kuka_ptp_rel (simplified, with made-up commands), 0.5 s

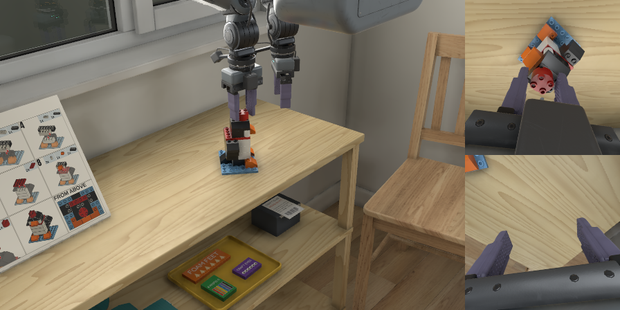R joints 86 41 -125 117 -57 -19 -68, 339 -210 122, 0 0 -100, 76 -65 0, 94. L joints 82 4 -115 107 -68 -15 1, 310 -14 146, 1 0 -100, 18 98 0, 40. Torso joints 497. Base. Camera -604 937 719, 63 -62 -47, -72 -70 -3

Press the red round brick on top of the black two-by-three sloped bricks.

R: PTP_REL {A1 -0.08, A2 -0.09, A3 0.02, A4 -0.03, A5 0.04, A6 -0.04, A7 0.06}
L: PTP_REL {A1 3.89, A2 10.62, A3 0.94, A4 11.82, A5 -1.83, A6 -0.40, A7 0.39}
L: GRIP(80.5)
